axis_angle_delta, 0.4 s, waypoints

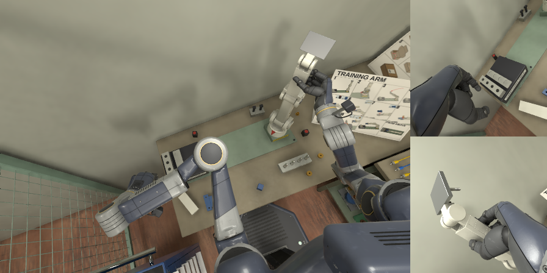R 535 -208 486, 89 45 0, 45 -89 1, 21, tips 15 28 124, 20 58 123, 5 69 126, -13 59 121, -28 70 109. L 400 410 331, 0 0 -100, -91 42 0, 21, tips 15 -21 125, 15 -72 126, 6 -44 75, -10 -40 66, -21 -39 60. Base. Camera 188 187 1065, 41 -3 -91, -34 -93 -13

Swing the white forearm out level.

right position: 0.5 0.2 0.0; rotation: 0.02 0.02 -1.00 18.1; gripper: 0.6; thumb: 0.4 3.9 -1.8; index: 0.0 -1.1 -0.4; middle: 0.0 -1.9 -0.8; ring: 0.0 -0.2 0.0; little: 0.1 -0.4 0.0
left position: 0.0 0.0 0.0; rotation: 0.26 -0.96 -0.05 0.1; gripper: 2.2; thumb: 0.0 0.1 0.0; index: 0.0 0.0 0.0; middle: 0.0 0.0 0.0; little: 0.0 0.0 -0.1
base: 0.0 0.0 0.0
